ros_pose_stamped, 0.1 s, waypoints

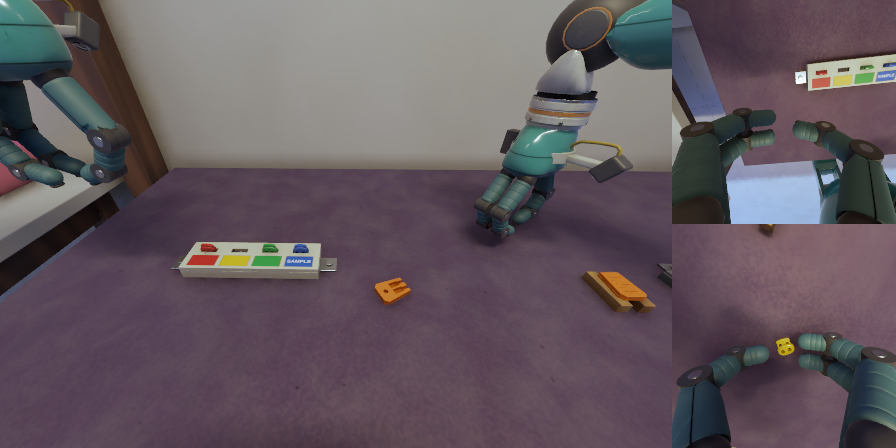R 502 -256 13, -5 0 -100, -46 89 2, 28, tips 0 -24 130, 12 22 130, -12 22 130. L 416 240 132, -1 0 -100, -18 -98 0, 16, tips 0 17 130, 12 -16 130, -12 -16 130. Base. Head 0 36. Camera 195 0 243, 81 0 -59, 0 -100 0
right_pose: {position: {x: 0.5023, y: -0.2557, z: 0.0133}, orientation: {x: 0.237, y: -0.971, z: -0.006, w: 0.026}}
right_gripper: {position: 0.0282}
right_thumb: {thumb_x: 0.0000, thumb_y: -0.0235, thumb_z: 0.1298}
right_index: {index_x: 0.0115, index_y: 0.0217, index_z: 0.1303}
right_middle: {middle_x: -0.0115, middle_y: 0.0219, middle_z: 0.1304}
left_pose: {position: {x: 0.4155, y: 0.2396, z: 0.1318}, orientation: {x: 0.996, y: -0.088, z: -0.004, w: 0.002}}
left_gripper: {position: 0.0162}
left_thumb: {thumb_x: 0.0000, thumb_y: 0.0174, thumb_z: 0.1297}
left_index: {index_x: 0.0115, index_y: -0.0159, index_z: 0.1304}
left_middle: {middle_x: -0.0115, middle_y: -0.0160, middle_z: 0.1302}
base: {forward: 0.0000, left: 0.0000, turn_left: 0.000}
head: {pan: 0.001, tilt: 0.629}

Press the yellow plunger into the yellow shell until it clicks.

right_pose: {position: {x: 0.5034, y: -0.2545, z: 0.0133}, orientation: {x: 0.021, y: -1.000, z: -0.007, w: 0.021}}
right_gripper: {position: 0.0281}
right_thumb: {thumb_x: 0.0000, thumb_y: -0.0235, thumb_z: 0.1299}
right_index: {index_x: 0.0115, index_y: 0.0225, index_z: 0.1312}
right_middle: {middle_x: -0.0115, middle_y: 0.0213, middle_z: 0.1306}
left_pose: {position: {x: 0.4155, y: 0.2386, z: 0.1318}, orientation: {x: 0.996, y: -0.088, z: -0.005, w: 0.002}}
left_gripper: {position: 0.0164}
left_thumb: {thumb_x: 0.0000, thumb_y: 0.0167, thumb_z: 0.1297}
left_index: {index_x: 0.0115, index_y: -0.0160, index_z: 0.1303}
left_middle: {middle_x: -0.0115, middle_y: -0.0153, middle_z: 0.1302}
base: {forward: 0.0000, left: 0.0005, turn_left: 0.000}
head: {pan: 0.000, tilt: 0.626}
